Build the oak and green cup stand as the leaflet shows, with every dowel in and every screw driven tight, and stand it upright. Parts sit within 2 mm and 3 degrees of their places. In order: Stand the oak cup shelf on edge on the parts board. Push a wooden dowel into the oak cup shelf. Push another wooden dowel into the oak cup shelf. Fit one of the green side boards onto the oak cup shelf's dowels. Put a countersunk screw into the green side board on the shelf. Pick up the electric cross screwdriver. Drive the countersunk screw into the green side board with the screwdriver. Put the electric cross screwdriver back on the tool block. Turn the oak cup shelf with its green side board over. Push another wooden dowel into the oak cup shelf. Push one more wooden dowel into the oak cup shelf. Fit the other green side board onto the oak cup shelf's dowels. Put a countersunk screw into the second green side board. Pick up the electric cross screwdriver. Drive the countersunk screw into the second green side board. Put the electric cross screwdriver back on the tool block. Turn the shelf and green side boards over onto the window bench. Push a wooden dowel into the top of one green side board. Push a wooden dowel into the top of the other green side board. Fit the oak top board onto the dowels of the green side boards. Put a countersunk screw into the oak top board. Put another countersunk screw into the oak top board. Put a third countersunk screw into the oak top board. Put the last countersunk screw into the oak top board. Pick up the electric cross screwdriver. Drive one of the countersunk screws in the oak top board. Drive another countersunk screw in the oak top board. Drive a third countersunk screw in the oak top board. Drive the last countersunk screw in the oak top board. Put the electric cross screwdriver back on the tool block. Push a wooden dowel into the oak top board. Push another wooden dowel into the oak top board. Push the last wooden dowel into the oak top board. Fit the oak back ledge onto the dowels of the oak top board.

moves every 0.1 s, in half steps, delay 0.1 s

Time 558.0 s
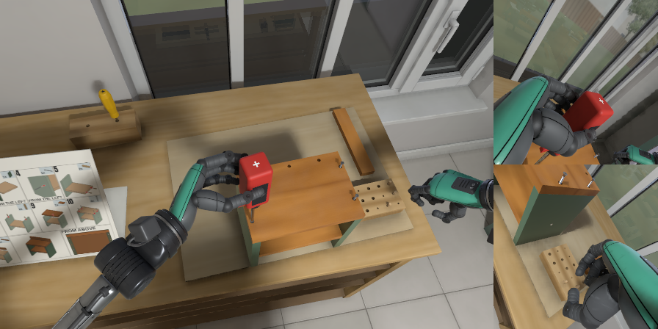C560 R600672323500600500425500567009t517529606i518565608m507543574r490541566l479539559e651647235 L504620313595523521520508402035t525479624i524428626m504430625r488432621l472435609e412634214

hold
L505528503
hold
hold
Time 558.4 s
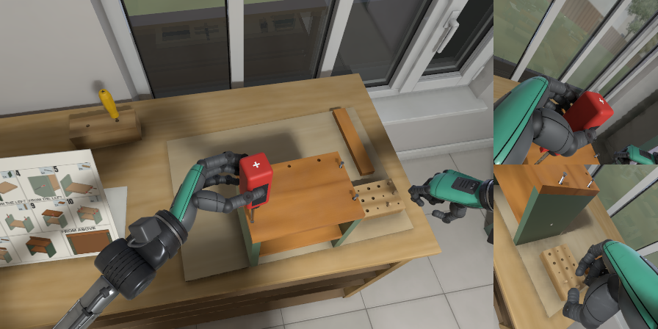C560 R600672323500600500425500567009t517529606i518565608m507543574r490541566l479539559e651647235 L504620313595523521520508402035t525479624i524428626m504430625r488432621l472435609e412634214

L506528502
hold
L506528502
hold
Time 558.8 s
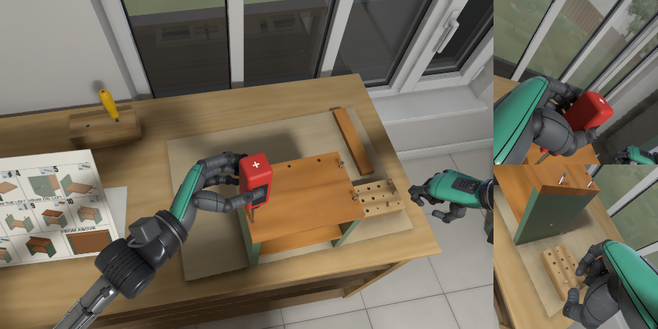C560 R600672323500600500425500567009t517529606i518565608m507543574r490541566l479539559e651647235 L504620313595523522520508402035t525479624i524428626m504430625r488432621l472435609e412633214

hold
hold
hold
hold
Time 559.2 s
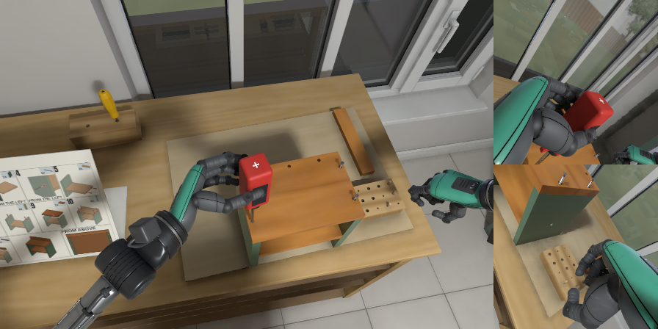C560 R600672323500600500425500567009t517529606i518565608m507543574r490541566l479539559e651647235 L504620313595523522520508402035t525479624i524428626m504430625r488432621l472435609e412633214

hold
hold
hold
hold
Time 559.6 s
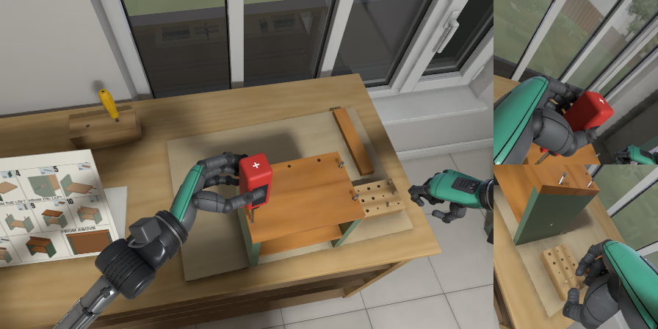C560 R600672323500600500425500567009t517529606i518565608m507543574r490541566l479539559e651647235 L504621313595523522520508402035t525479625i524428626m504430625r488432621l472435609e412633214

hold
hold
hold
hold
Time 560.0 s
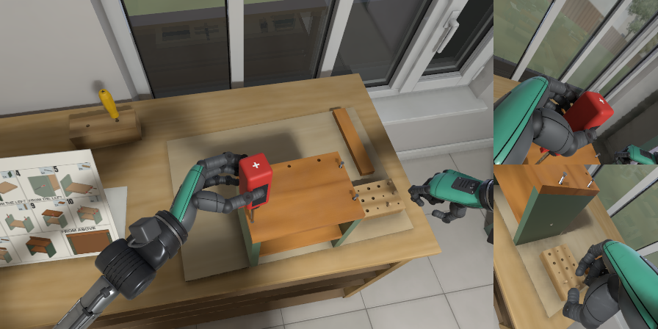C560 R600672323500600500425500567009t517529606i518565608m507543574r490541566l479539559e651647235 L504621313595523522520508402035t525479625i524428626m504430625r488433621l472435609e412633214

hold
hold
hold
hold
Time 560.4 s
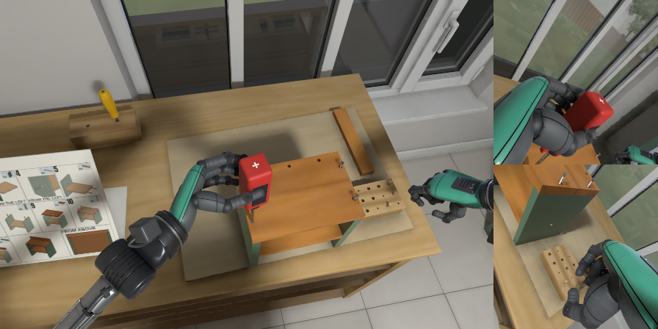C560 R600672323500600500425500567009t517529606i518565608m507543574r490541566l479539559e651647235 L504621313595523522520508402035t525479625i524428626m504430624r488433621l472435609e412633214

hold
hold
hold
hold
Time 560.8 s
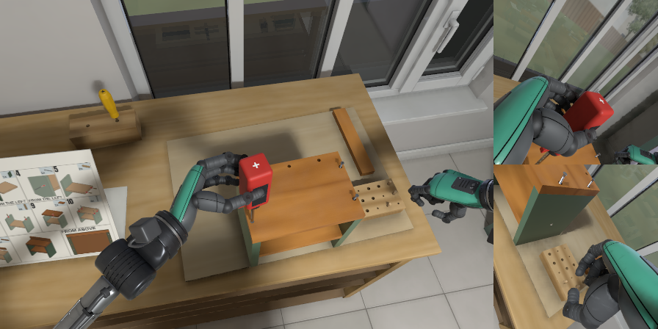C560 R600672323500600500425500567009t517529606i518565608m507543574r490541566l479539559e651647235 L504621313595523522520508402035t525479625i524428626m504430625r488433621l472435609e412633214

hold
hold
L502510501t496455480i496527491m500513496
L500496500t495462485i496523493m500511497r500504499
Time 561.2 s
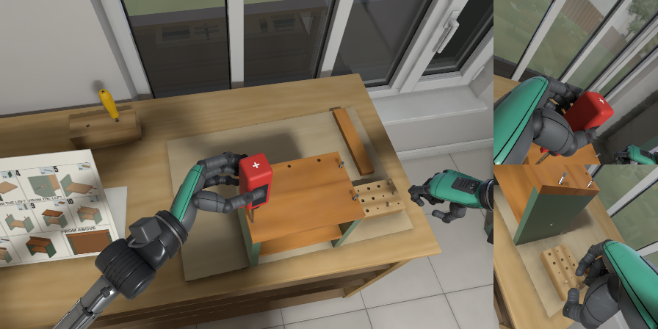C560 R600672323500600500425500567009t517529606i518565608m507543574r490541566l479539559e651647235 L504621313595523522520508402035t525479625i524428626m504430625r488433621l472435609e412633214

L501486498t494469490i497519495m500509498
L503476499t496474492i499517496m501508498
L501468498t498476494i500515497m501508498r501504499l500499500
L499468497t499478495i500514497m501507498
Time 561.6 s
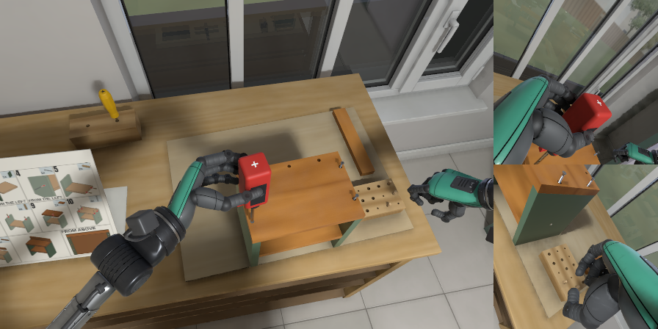C560 R600672324500600500425500567009t517529606i518565608m507543574r490541566l479539559e651647235 L503618313595524520519505402036t520480625i521428626m503429625r487431622l472435609e412634215

L499480497500502500500t499479495i500512497
Lt500480496i499511498m500506499r500503499
Lt500481496i499510498
Lt501481496m500505498l500501500
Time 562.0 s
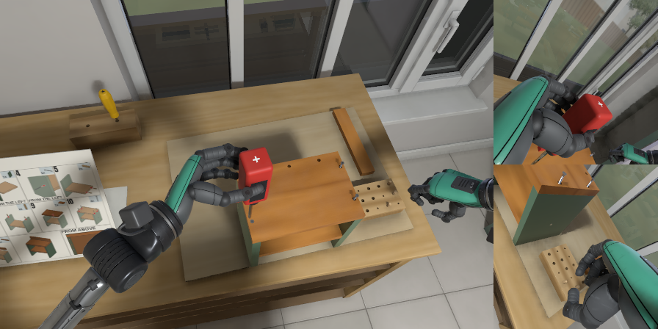C560 R600672323500600500425500567009t517529606i518565608m507543574r490541566l479539559e651647235 L503614313595524519518505402037t520481625i522429626m504430625r487431622l472434609e413635217

L509498501t501482496
L543494507500496500500m501505498e514522548
L581486515501492498500t501482496i500510498r501502500
L603482522503490499500l500499500
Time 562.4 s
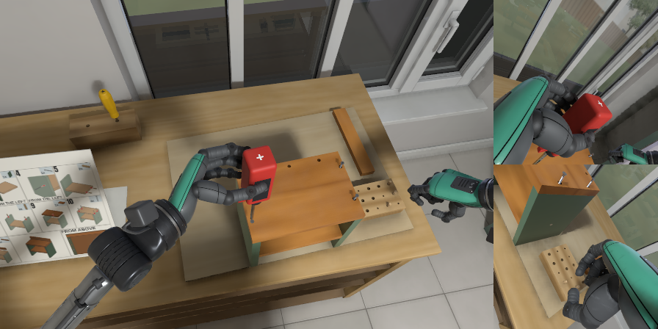C560 R600672323500600500425500567009t517529606i518565608m507543574r490541566l479539559e651647235 L506614314595524519519505402037t521481625i521429626m503430625r487432622l472435609e414637220

L608482525501490498500
L607480523501490498500t501483497
L605480519504490498500
L605480519504490498500e589506590
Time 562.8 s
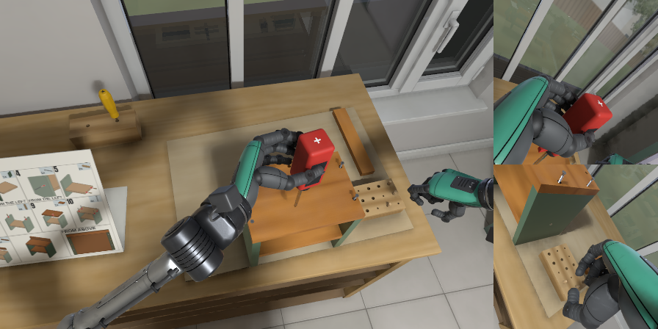C560 R600672324500600500425500567009t517529606i518565608m507543574r490541566l479539559e651647235 L528610319594523526525506403037t521481625i521428626m504430625r487432622l472434609e427646244

L605482519501490498500e593496580
L598484519501492498500e592494568
L587494517501492498500e581496551
L557512511
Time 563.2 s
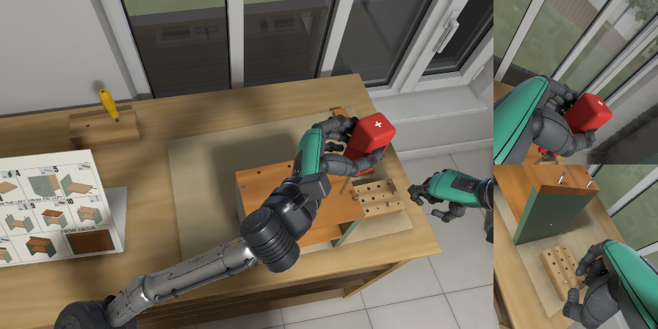C560 R600672323500600500425500567009t517529606i518565608m507543574r490541566l479539559e651647235 L550607323592522532531507405037t522481625i521428626m504430625r487432622l472434609e445646261

L527526503
L504524501500498500500
hold
L498500499
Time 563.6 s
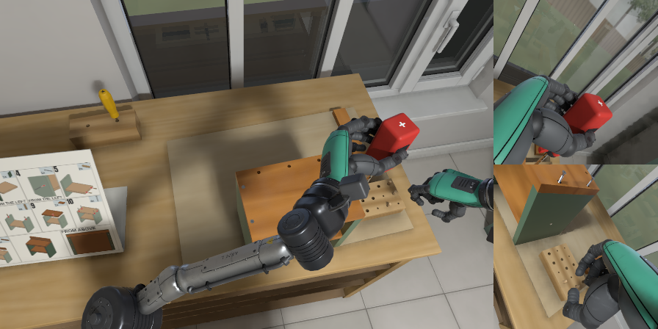C560 R600672323500600500425500567009t517529606i518565608m507543574r490541566l479539559e651647235 L558610325592521534533507406037t522481625i521428626m504430625r487432622l472434609e452648265

hold
hold
hold
L500502500
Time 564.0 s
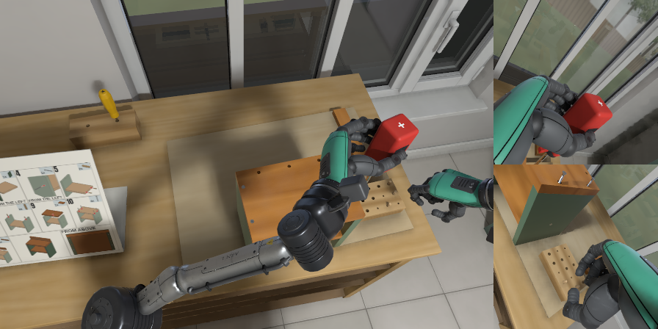C560 R600672323500600500425500567009t517529606i518565608m507543574r490541566l479539559e651647235 L558611325591521534534507406037t522481625i521428626m504430625r487432622l472434609e452648264

L500506500
L502508501
L502508501
L502508501
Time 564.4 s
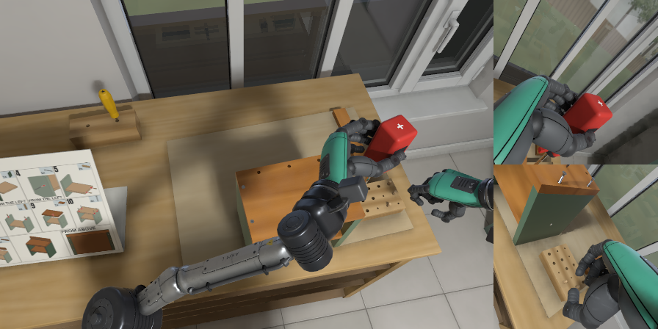C560 R600672323500600500425500567009t517529606i518565608m507543574r490541566l479539559e651647235 L558612325591521534534507406037t522481625i521428626m504430625r487432622l472434609e452649264

L501510498
L499512497
L498512499
Lt501483496i500509498r499502499l500501500
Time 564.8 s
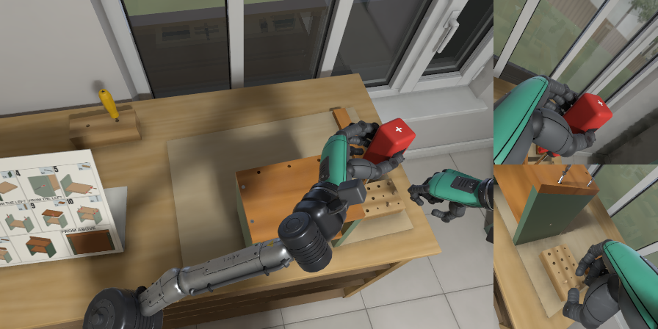C560 R600672323500600500425500567009t517529606i518565608m507543574r490541566l479539559e651647235 L558614325591521534534507406037t522481625i521428626m504430625r487432622l472434609e452650264

hold
hold
L503508499t502477494i499513497m500507498
L501512498t502475494i499514497
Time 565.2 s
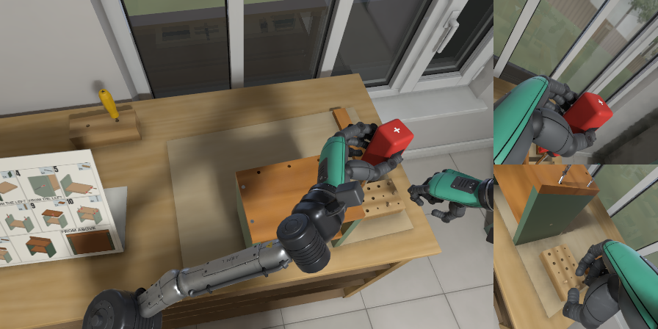C560 R600672323500600500425500567009t517529606i518565608m507543574r490541566l479539559e651647235 L558615325591521534534508406037t523480624i522428626m504430625r486432622l472435609e452650264

L501514498t501475494
L502514501i499515497
L503516502t499476494m500508498
L503516502
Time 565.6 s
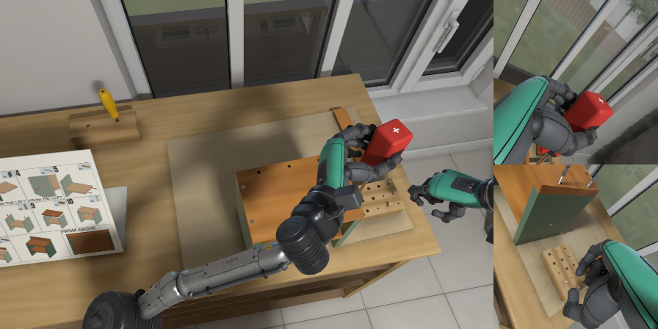C560 R600672323500600500425500567009t517529606i518565608m507543574r490541566l479539559e651647235 L557615325591521535534509406036t525479624i523427626m504430625r486432621l472435609e451651263

L503518499i498516496
L503518499
L503518502
hold
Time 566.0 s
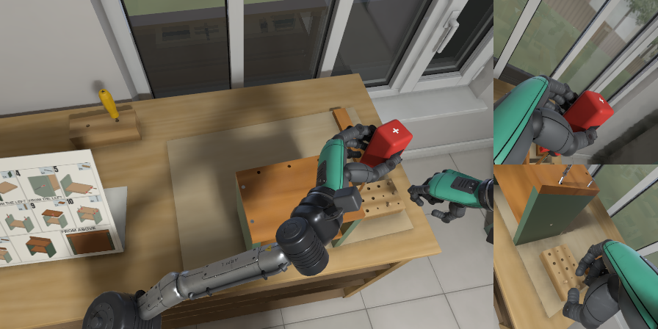C560 R600672323500600500425500567009t517529606i518565608m507543574r490541566l479539559e651647235 L557616325591520535534509406036t526479624i523427626m504430625r486432621l472435609e451652263

hold
hold
L504520501t497477494m499508497
L504524501t498467489i498521494m500511496r501504499
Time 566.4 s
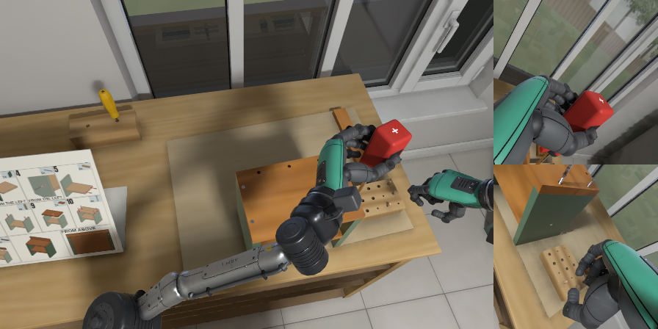C560 R600672323500600500425500567009t517529606i518565608m507543574r490541566l479539559e651647235 L557616325591520535534509406036t526479624i523427626m504430625r486432621l472435609e451652263

Lt498464488i498523494m500512496
L505524503t494463487i498523493m501511497
L505524503r501504499
Lt494463486
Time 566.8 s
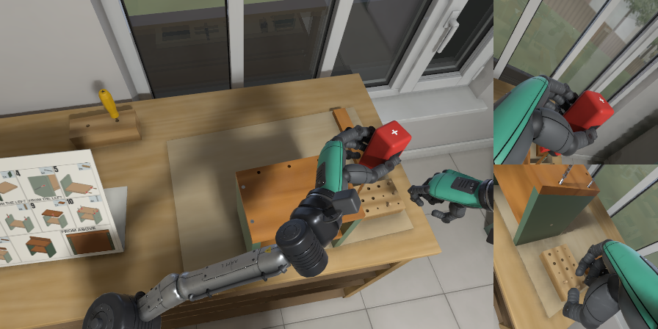C560 R600672323500600500425500567009t517529606i518565608m507543574r490541566l479539559e651647235 L557617325591520535534509407035t526479625i523427626m504430625r487432621l472435609e451652263

L505524503
hold
hold
hold
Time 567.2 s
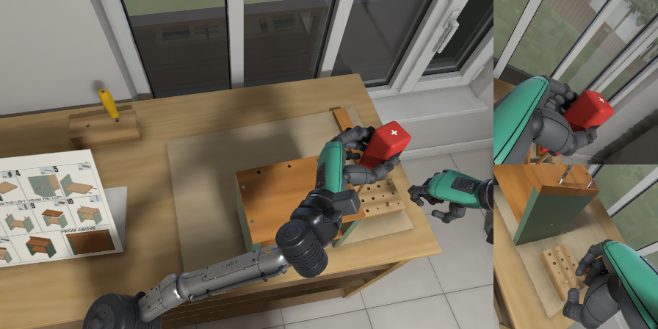C560 R600672323500600500425500567009t517529606i518565608m507543574r490541566l479539559e651647235 L557617325591520536534509407035t526478624i523427626m505429625r488432621l472435609e451653263

L505522503
L505522503
L505522503
L505522503
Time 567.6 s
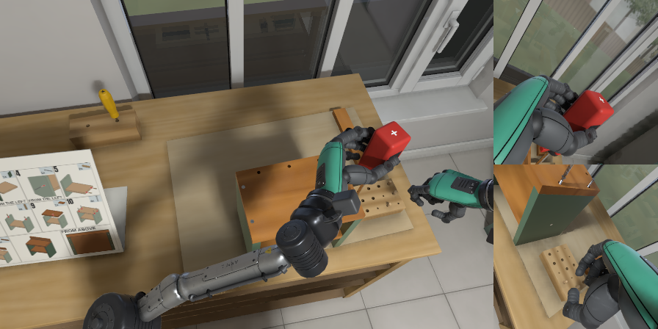C560 R600672323500600500425500567009t517529606i518565608m507543574r490541566l479539559e651647235 L557617325591520536534509407035t526478624i523427626m504429625r488432621l472435609e451653263

L505522503
L505522503
L505522503
L505524503
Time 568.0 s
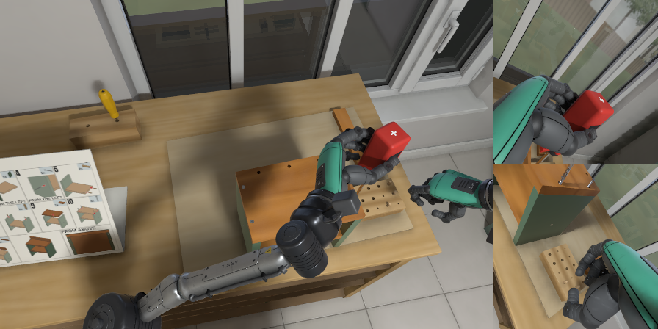C560 R600672323500600500425500567009t517529606i518565608m507543574r490541566l479539559e651647235 L557618325591520536534509407035t526478624i523427626m504429625r488432621l472435609e451653263

hold
hold
hold
hold
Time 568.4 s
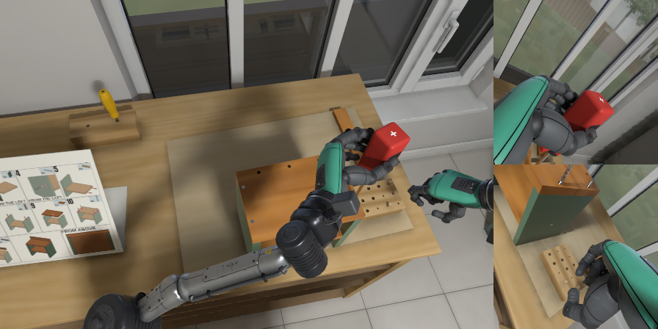C560 R600672323500600500425500567009t517529606i518565608m507543574r490541566l479539559e651647235 L557618325591520536535509407035t526478624i523427626m505429625r488432621l472435609e451653263

L505522503
hold
hold
L505526503t496456480i497528491m500514495r500505499
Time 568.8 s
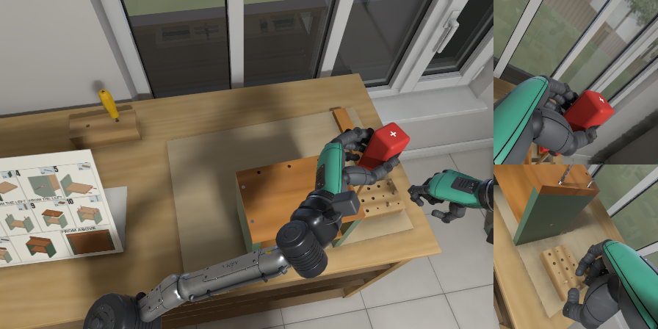C560 R600672323500600500425500567009t517529606i518565608m507543574r490541566l479539559e651647235 L557618325591520536535509407035t526478624i523427626m504429625r488432621l472435609e451653263

L505528503t496454478i497529490m500515495r500506499
L505528503t496454478i497530490
L505530503
hold
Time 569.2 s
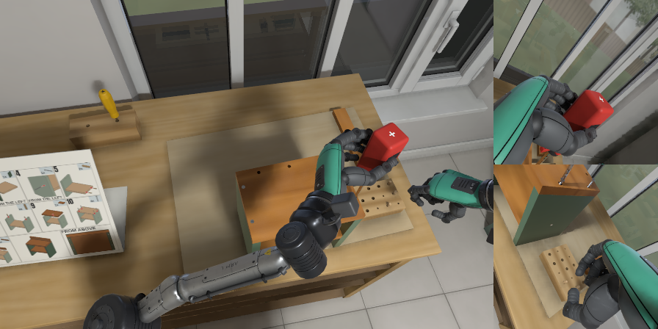C560 R600672323500600500425500567009t517529606i518565608m507543574r490541566l479539559e651647235 L557618325591520536535510407035t526478624i522427626m504429625r487432621l472435609e451654262

hold
L509530504
hold
hold
